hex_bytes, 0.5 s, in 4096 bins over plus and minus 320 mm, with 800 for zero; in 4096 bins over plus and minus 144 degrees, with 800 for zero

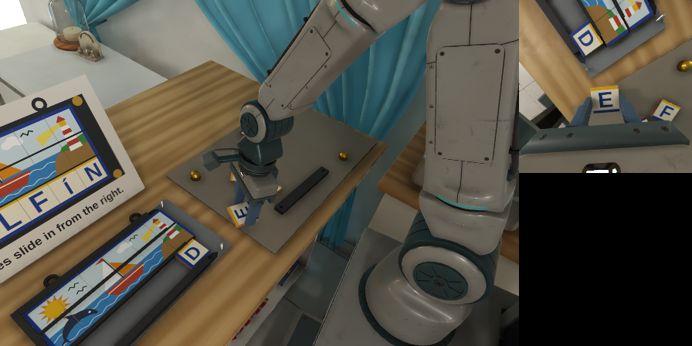R 20 561 468, -10 99 -4, -43 -1 90, 49. Camera 626, 6 70 72, 100 -9 0

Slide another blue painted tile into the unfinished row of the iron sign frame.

8758318457C37FBA6CA0F
